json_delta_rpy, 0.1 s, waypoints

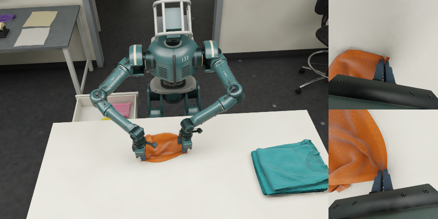R 494 -200 816, 1 8 -100, 100 -8 0, 4. L 459 27 816, 1 -9 -100, 99 15 0, 4. Base. Camera 1572 -74 2281, -70 0 -71, 4 100 -4

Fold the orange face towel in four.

{"right": {"position": {"x": -2.2, "y": -0.6, "z": -2.5}, "rotation": {"roll": -0.1, "pitch": 0.3, "yaw": 0.0}, "grip": 0.02}, "left": {"position": {"x": -1.4, "y": 0.8, "z": -2.6}, "rotation": {"roll": 0.3, "pitch": 0.3, "yaw": -0.1}, "grip": 0.02}, "base": {"forward": 0.3, "left": 0.0, "turn_left": 0.0}}
